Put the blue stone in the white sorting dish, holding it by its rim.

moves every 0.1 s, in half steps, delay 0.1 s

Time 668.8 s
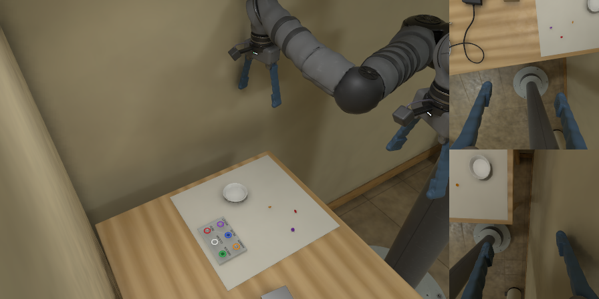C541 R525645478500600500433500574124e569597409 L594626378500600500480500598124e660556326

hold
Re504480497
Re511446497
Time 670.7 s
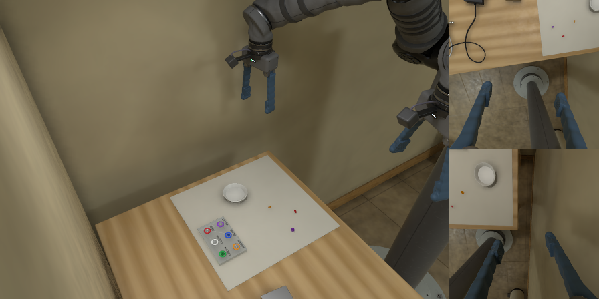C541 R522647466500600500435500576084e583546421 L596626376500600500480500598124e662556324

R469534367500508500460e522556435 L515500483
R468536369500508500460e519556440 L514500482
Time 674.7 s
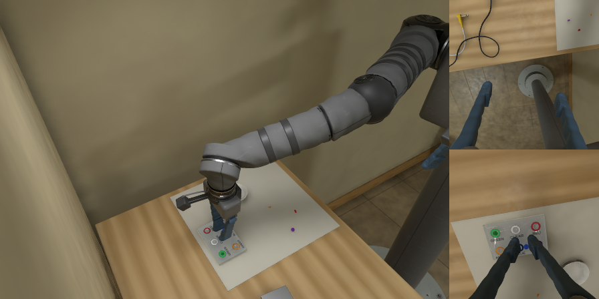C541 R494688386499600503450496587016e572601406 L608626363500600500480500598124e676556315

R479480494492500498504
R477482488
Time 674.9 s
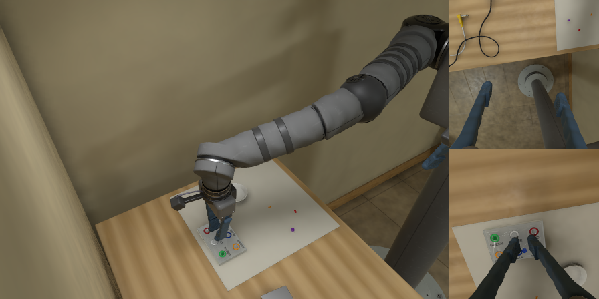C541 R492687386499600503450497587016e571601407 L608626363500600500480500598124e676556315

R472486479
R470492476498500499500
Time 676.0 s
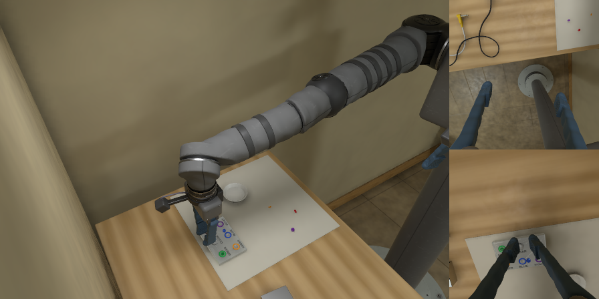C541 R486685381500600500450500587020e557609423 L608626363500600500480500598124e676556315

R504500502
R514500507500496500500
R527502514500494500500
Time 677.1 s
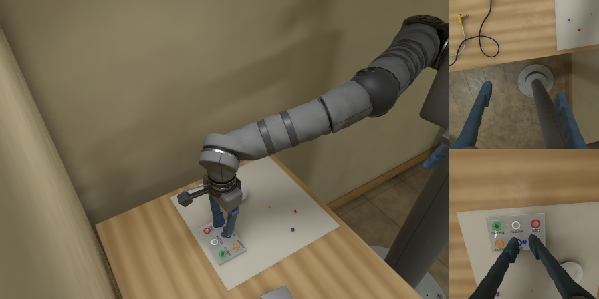C541 R497686387500600500442500582020e575595404 L608626363500600500480500598124e676556315

R500502500500500500492
R502510501
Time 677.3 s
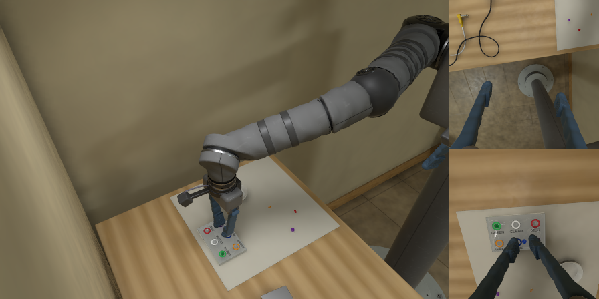C541 R497686387500600500442500582020e574595404 L608626363500600500480500598124e676556315

R502518501500502500500
R502520501
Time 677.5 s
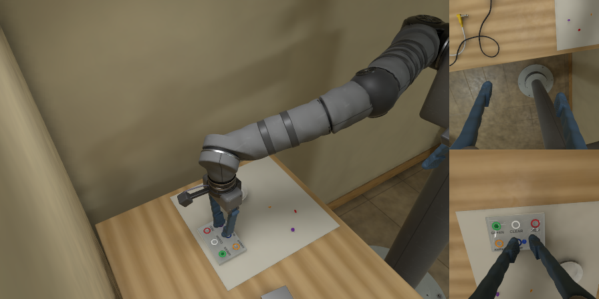C541 R497686387500600500442500582012e575596404 L608626363500600500480500598124e676556315

R502518501
hold
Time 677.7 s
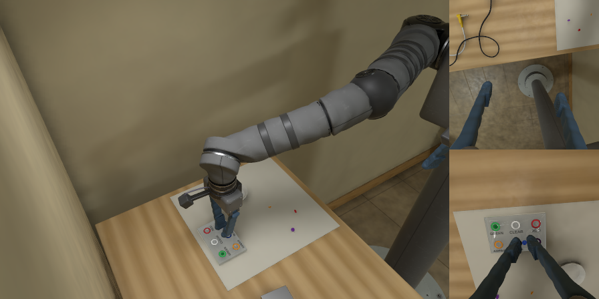C541 R497688387500600500443500582012e574597404 L608626363500600500480500598124e676556315

hold
R500504500
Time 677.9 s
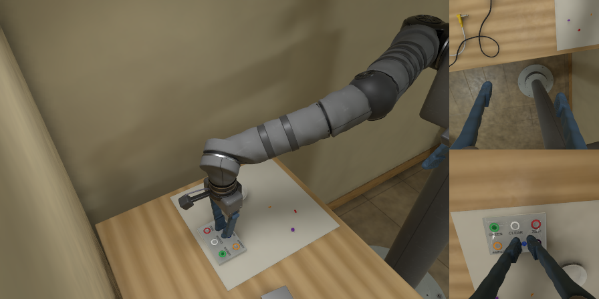C541 R497689388500600500443500582012e574597404 L608626363500600500480500598124e676556315

R500504500500500500497
hold
R500504500500500500497
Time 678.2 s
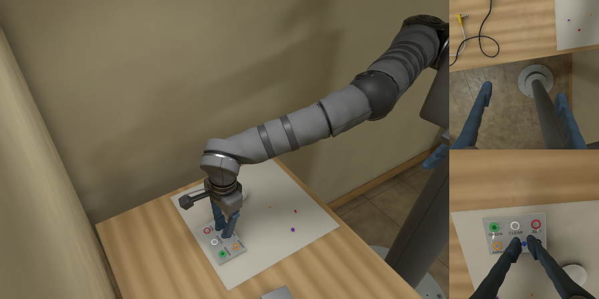C541 R497689388500600500443500582012e574597404 L608626363500600500480500598124e676556315

hold
R500504500500500500497
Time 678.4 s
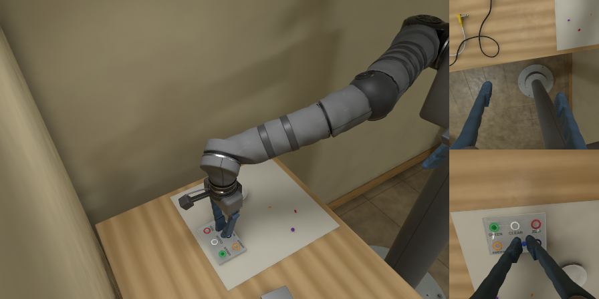C541 R497689388500600500443500582008e574597404 L608626363500600500480500598124e676556315

hold
hold
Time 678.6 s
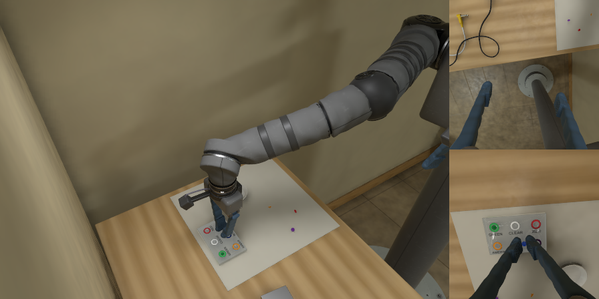C541 R497689388500600500443500582008e574597404 L608626363500600500480500598124e676556315

hold
hold
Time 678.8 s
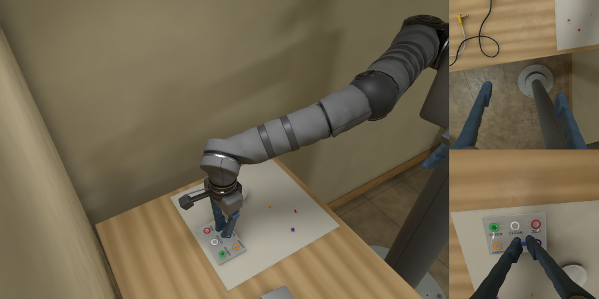C541 R497689388500600500443500582008e575597404 L608626363500600500480500598124e676556315

hold
R500506500
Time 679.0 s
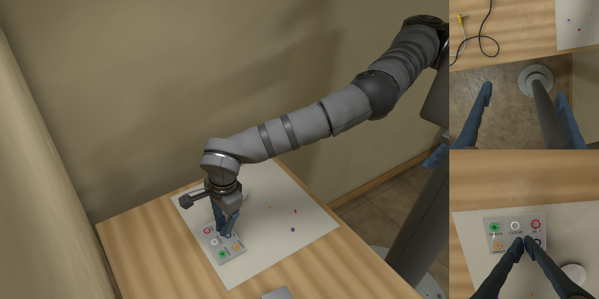C541 R497688388500600500443500582001e575597404 L608626363500600500480500598124e676556315

R500502500
R502496501
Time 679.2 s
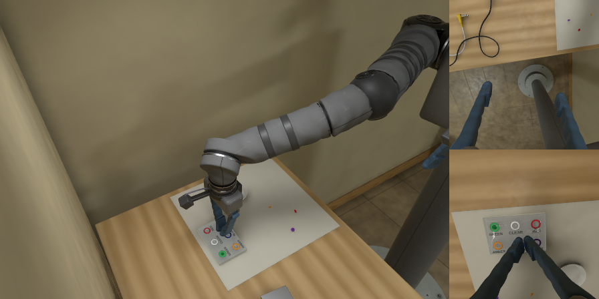C541 R497688388500600500443500582001e575597404 L608626363500600500480500598124e676556315

R502482501
R502468501
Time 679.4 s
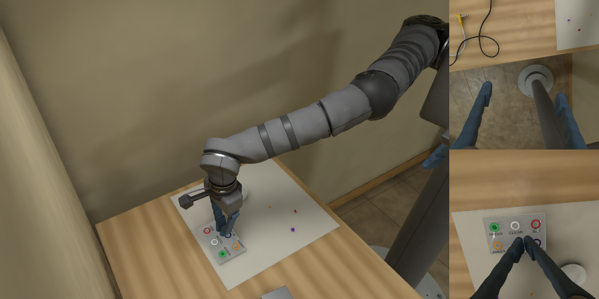C541 R497688388500600500443500582000e575597404 L608626363500600500480500598124e676556315

R498470499500500500509
hold
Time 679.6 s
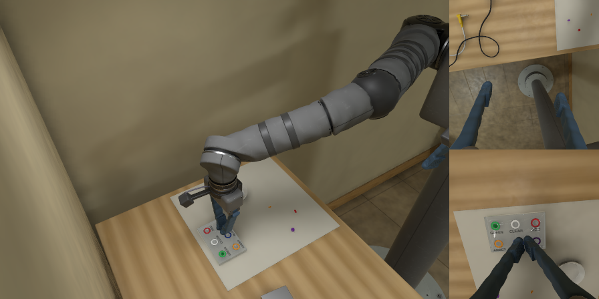C541 R497685388500600500443500582000e575595404 L608626363500600500480500598124e676556315

hold
R500498500
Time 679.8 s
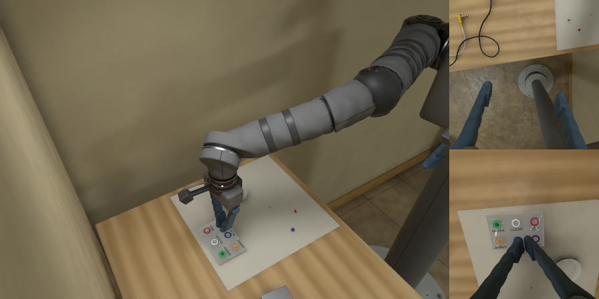C541 R497684388500600500443500582008e575594404 L608626363500600500480500598124e676556315

hold
hold
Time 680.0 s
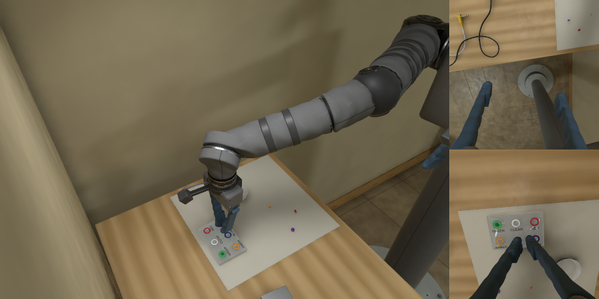C541 R497684388500600500443500582008e575594404 L608626363500600500480500598124e676556315

R480502486500500500512
R460504473
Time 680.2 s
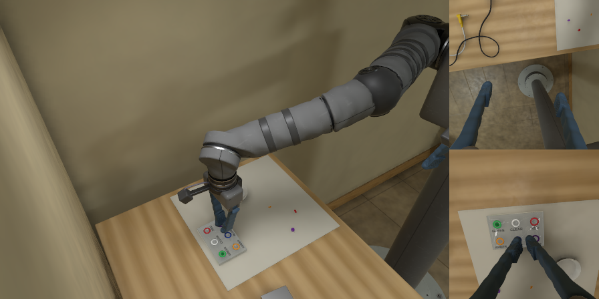C541 R497684388500600500443500582013e575594404 L608626363500600500480500598124e676556315

R449506467
R451506468
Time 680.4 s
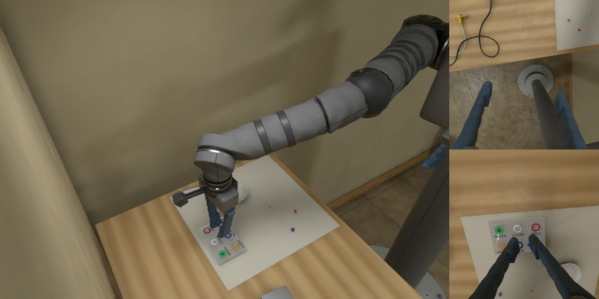C541 R493684385500600500443500582020e572597406 L608626363500600500480500598124e676556315

R460504473
R473504482
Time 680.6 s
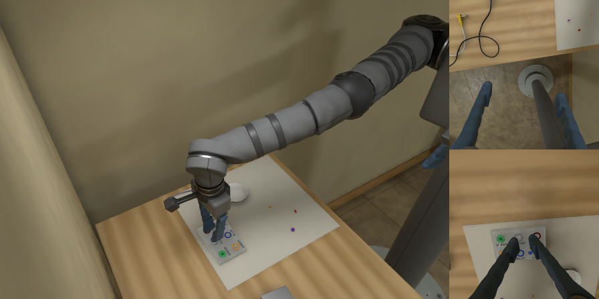C541 R489684382500600501443500582020e563604415 L608626363500600500480500598124e676556315

hold
hold
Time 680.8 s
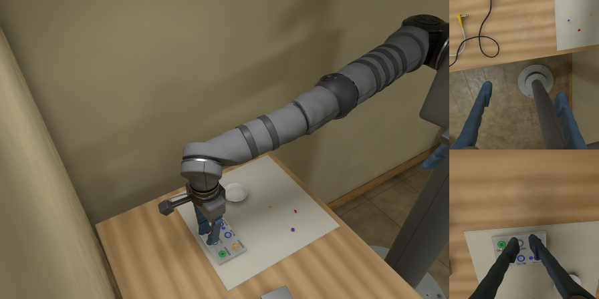C541 R487685381500600501443500582020e560607419 L608626363500600500480500598124e676556315

hold
hold
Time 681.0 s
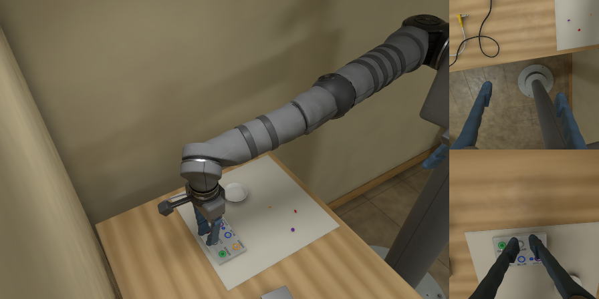C541 R487685381500600500443500582020e560607420 L608626363500600500480500598124e676556315

R500500500500502500496
R506500505500514500500
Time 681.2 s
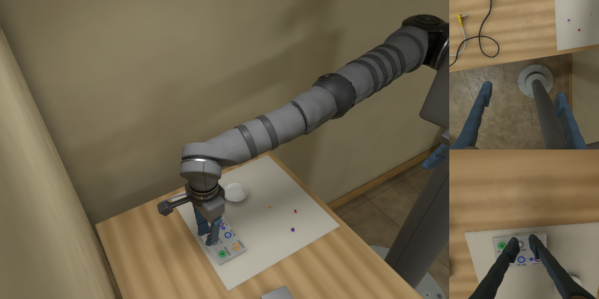C541 R487685381500600500443500582020e560607420 L608626363500600500480500598124e676556315

R513502514498528499500
R522504523498540499500
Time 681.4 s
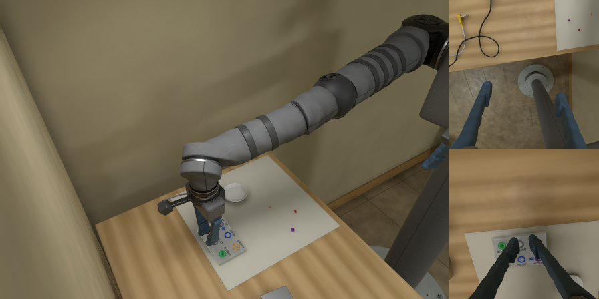C541 R487685381500600500446500584020e560607419 L608626363500600500480500598124e676556315

R532504530498544499500
R535504536500544500500
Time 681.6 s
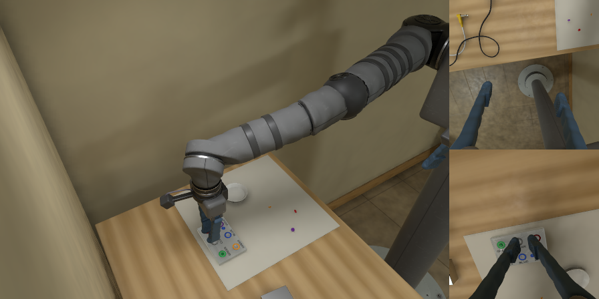C541 R490685384501600499460502592016e567602411 L608626363500600500480500598124e676556315

R535504536500544500500e553464453
R531504532500544500500
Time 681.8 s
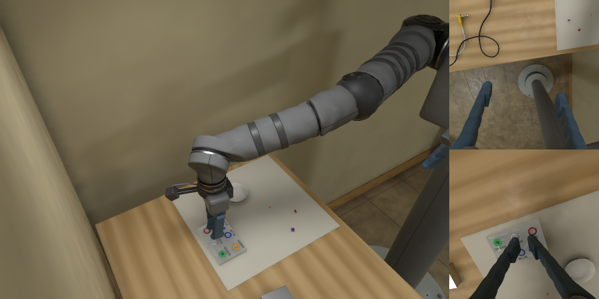C541 R493686387500600498472502596016e571599407 L608626363500600500480500598124e675556315

R524504523500542500500
R515508514500530500500
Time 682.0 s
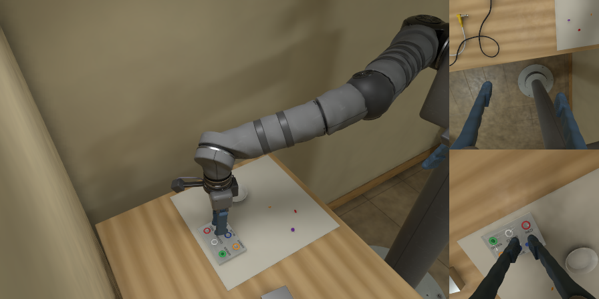C541 R495686389500600498485502599016e574597404 L608626363500600500480500598124e675556315

R505514507
R502514501
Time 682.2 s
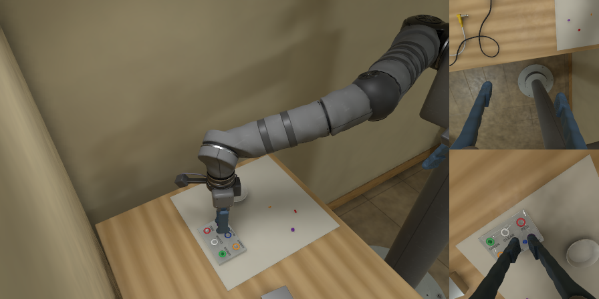C541 R496687390499600498490502600016e575597404 L608626363500600500480500598124e676556315

R501512498
R502506492
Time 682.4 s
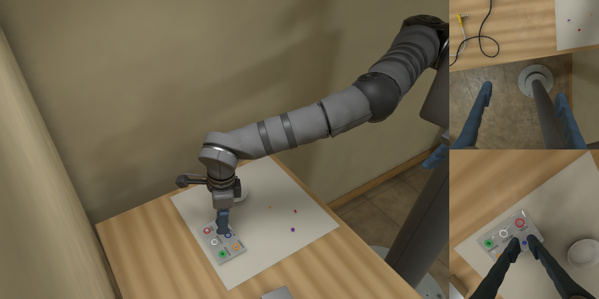C541 R496688390500600498491502600016e575598404 L608626363500600500480500598124e676556315

R501504485
R503502472
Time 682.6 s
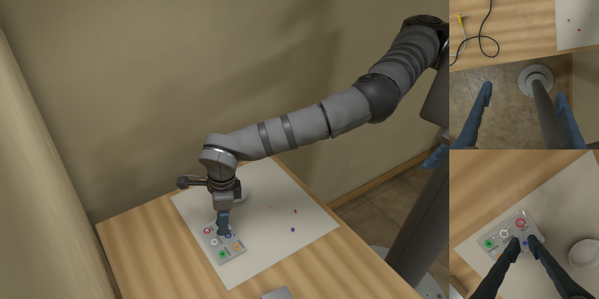C541 R496688389500600498491502600016e575599404 L608626363500600500480500598124e676556315

R505500460
R505500451
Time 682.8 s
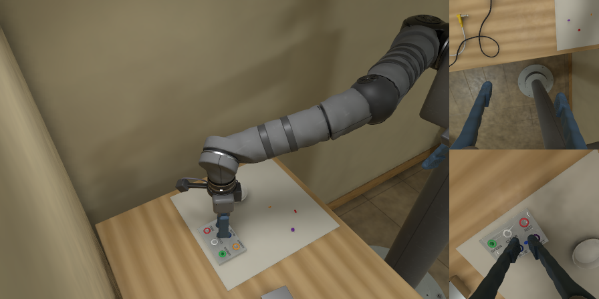C541 R497689386500600498491502600016e575600404 L608626363500600500480500598124e676556315

R503500450
R504500462
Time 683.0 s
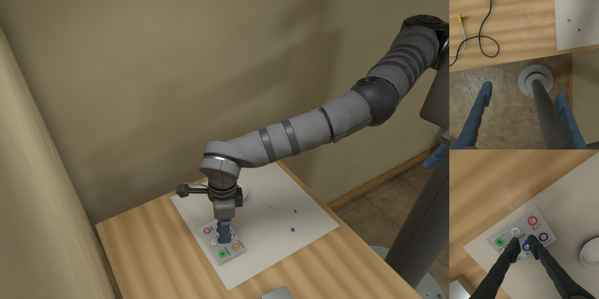C541 R497688381500600498491502600016e575601404 L608626363500600500480500598124e676556315

R501500476
R500496491
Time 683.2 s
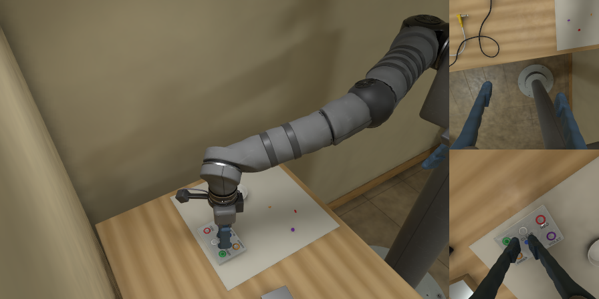C541 R497688379500600498491502600016e575602404 L608626363500600500480500598124e676556315

R500492500
R498486504
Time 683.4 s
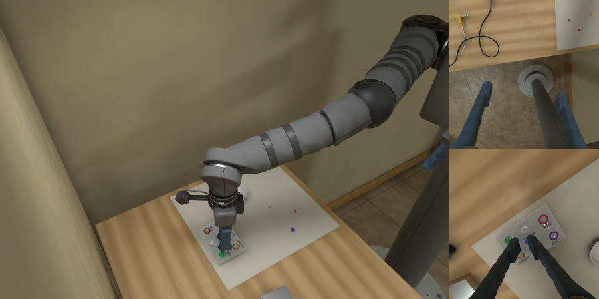C541 R497688379500600498491502600016e574602404 L608626363500600500480500598124e676556315

R501482503
R499486502
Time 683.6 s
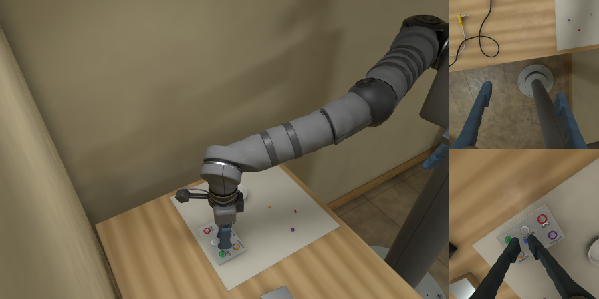C541 R497687379499600498491502600016e575601404 L608626363500600500480500598124e676556315

hold
hold
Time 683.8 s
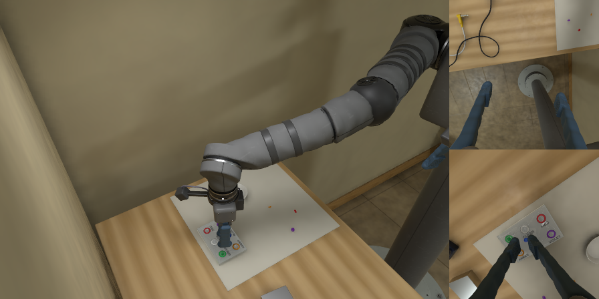C541 R497686379499600498491502600016e575600404 L608626363500600500480500598124e676556315

hold
R501500503503486499500
R500502504504472500500
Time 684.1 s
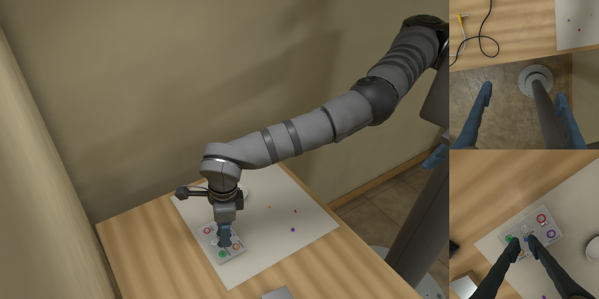C541 R497686379500600498491502600016e575600404 L608626363500600500480500598124e676556315

R499502506507460499500
R497504505506458501500
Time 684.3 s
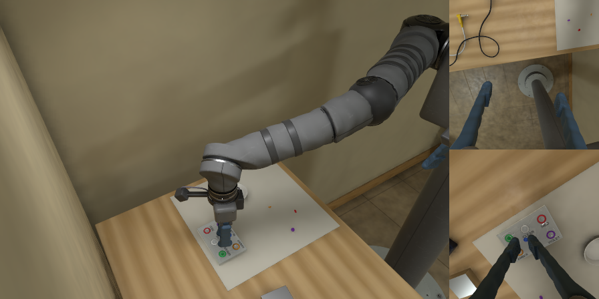C541 R497686379500600499485501599016e575600404 L608626363500600500480500598124e676556315

R497508505506470501500e493500505
R498514504
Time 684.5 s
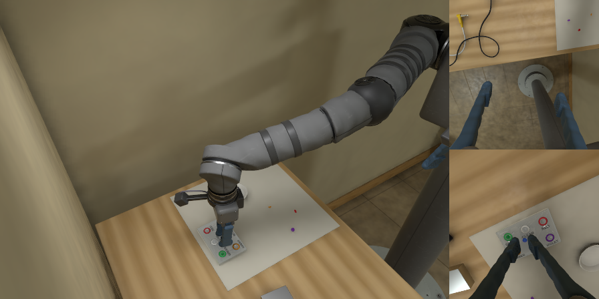C541 R497686380500600501473499596016e574601405 L608626363500600500480500598124e676556315

R499514502
R499512502
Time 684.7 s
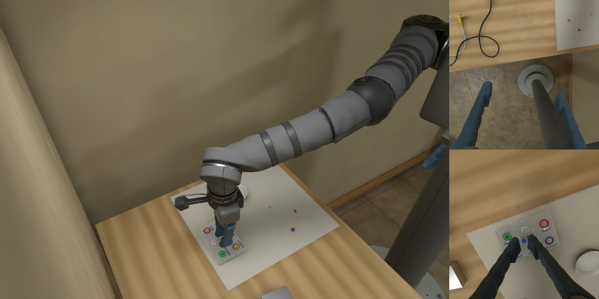C541 R497687380499600502466498594016e574601405 L608626363500600500480500598124e676556315

R497508505
R495504513
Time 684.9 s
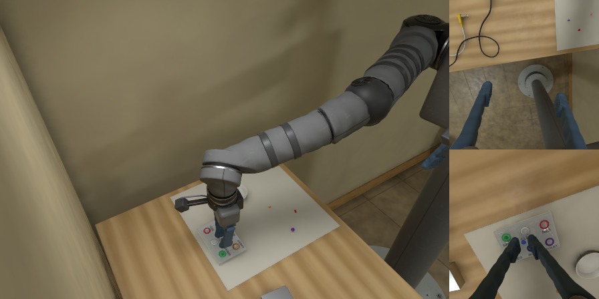C541 R497688380499600503466497594016e573602405 L608626363500600500480500598124e676556315

R491500527
R487500538
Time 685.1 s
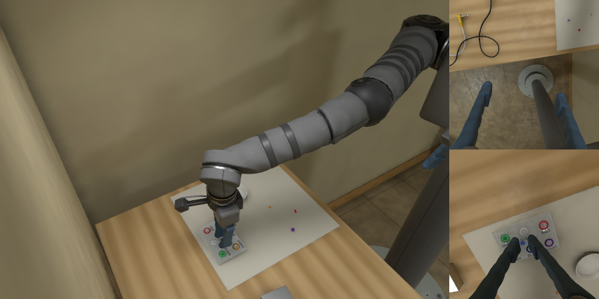C541 R496689382499600502466497594016e573601405 L608626363500600500480500598124e676556315

R483500547
R483500547
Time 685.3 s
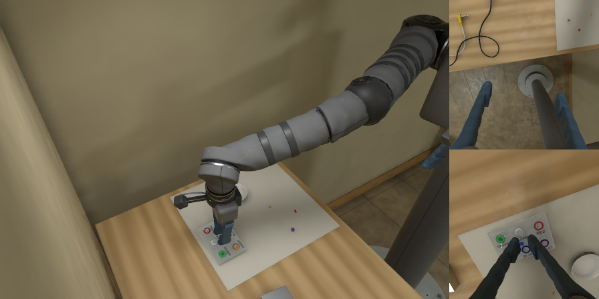C541 R495689385499600502466498594016e573601406 L608626363500600500480500598124e676556315

R486500536
R491500522
